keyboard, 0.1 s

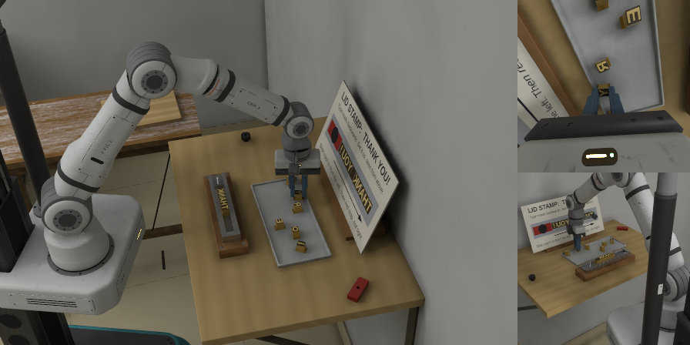R 41 1214 1364, 1 100 0, -100 1 4, 18. Camera 1242, -3 64 77, 100 5 0

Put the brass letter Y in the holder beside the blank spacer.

> x18
